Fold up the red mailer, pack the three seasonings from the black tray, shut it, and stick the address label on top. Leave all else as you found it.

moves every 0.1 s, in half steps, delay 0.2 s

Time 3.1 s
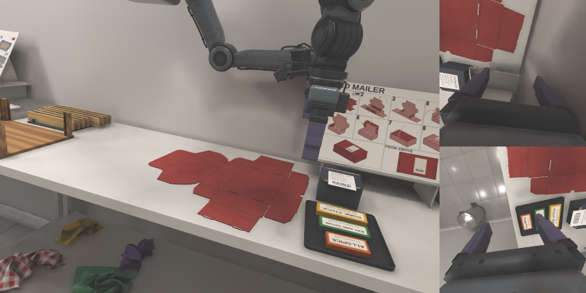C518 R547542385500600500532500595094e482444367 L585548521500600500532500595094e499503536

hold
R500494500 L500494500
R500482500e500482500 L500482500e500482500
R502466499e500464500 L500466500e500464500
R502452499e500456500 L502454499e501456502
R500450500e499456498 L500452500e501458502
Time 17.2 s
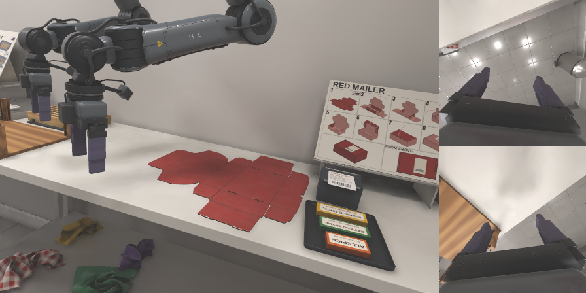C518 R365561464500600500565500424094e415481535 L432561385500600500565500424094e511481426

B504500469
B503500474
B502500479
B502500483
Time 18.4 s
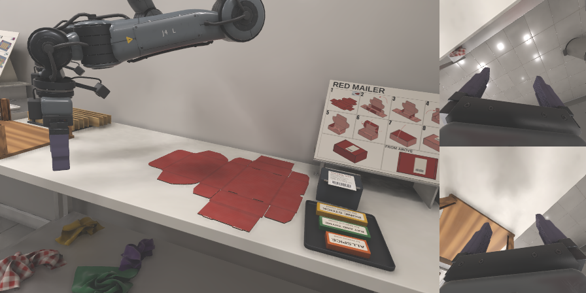C518 R367561476500600500551500414094e428481536 L419561386500600500551500414094e503481411

B482501464
B479501458
B477501453
B474502448
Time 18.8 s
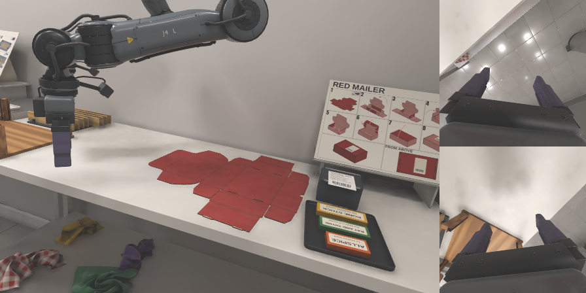C518 R375561485500600500542500409094e441481539 L419561391500600500542500409094e504481408

B471502443
B469502439
B467502434
B465502430
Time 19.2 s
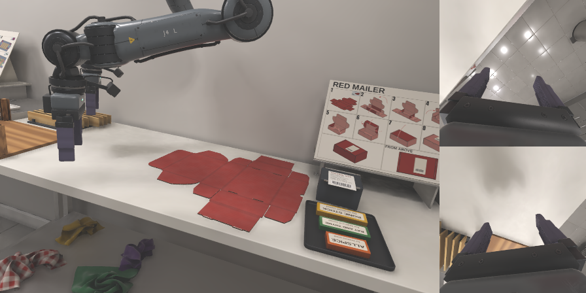C518 R392561500500600500526500403094e465481542 L420561399500600500526500404094e506481402

B464503427
B462503425
B461503422
B460503420
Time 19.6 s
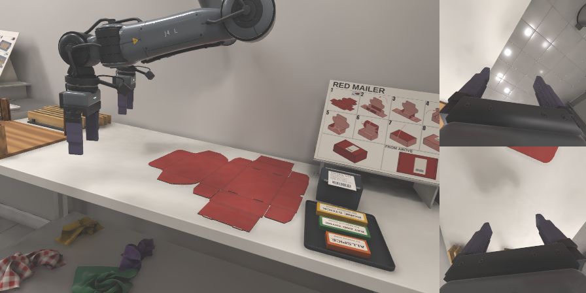C518 R418561514500600500504500400094e497481539 L422561410500600500505500400094e507481394

B459504418
B458504417
B458504417
B459503417
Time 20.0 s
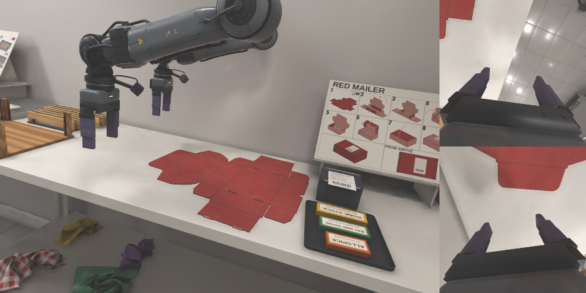C518 R449561523500600500479500402094e532481528 L428561421500600500480500402094e507481385

B459503418
B460503419
B460504421
B461504423
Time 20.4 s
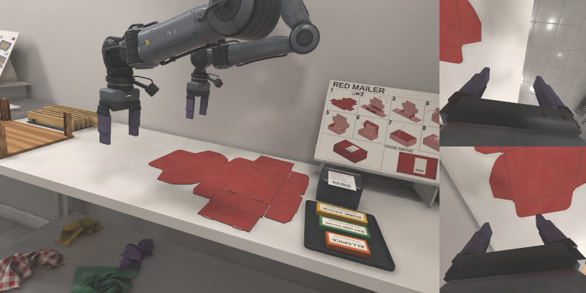C518 R483561524500600500455500411094e565481507 L437561431500600500455500410094e503481375

B462503425
B464502428
B466502432
B468502435
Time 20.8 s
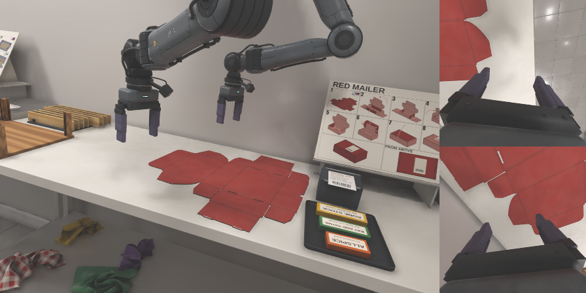C518 R514561517500600500435500424094e589481481 L447561437500600500436500424094e498481367

B470502439
B472502445
B475502450
B478501455
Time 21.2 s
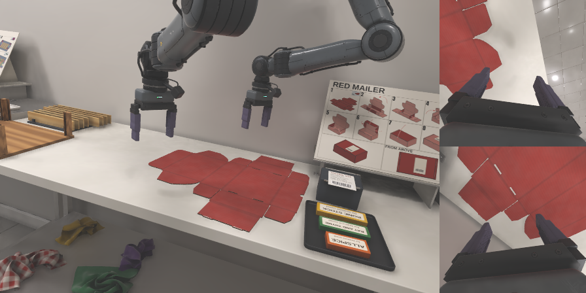C518 R538561506500600500422500438094e605481455 L456561441500600500422500438094e493481362

B481501461
B483501467
B486500472
B489500479
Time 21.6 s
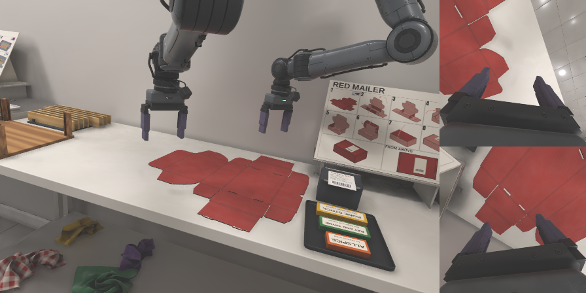C518 R552561496500600500414500449094e612481435 L463561442500600500414500448094e488481359

B493500485
B496500492
hold
hold
